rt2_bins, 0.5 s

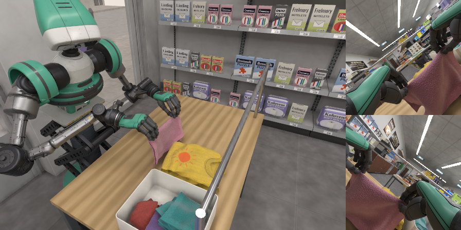R 557 -86 154, 60 15 -79, 76 20 62, 4, tips 16 40 122, 20 59 125, 4 59 125, -13 55 122, -27 57 109. L 554 87 143, 59 -16 -79, -76 20 -61, 0, tips 15 -43 122, 21 -59 125, 4 -58 125, -12 -54 121, -27 -56 109. Base. Camera 931 -614 666, -40 74 -55, 89 46 -2

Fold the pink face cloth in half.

0 132 114 128 128 128 128 255 128 128 128 128 128 128 128 128 128 128 128 128 128 128 128 131 113 128 128 128 128 254 128 128 128 128 128 128 128 128 128 128 128 128 128 128 128 128 128 128
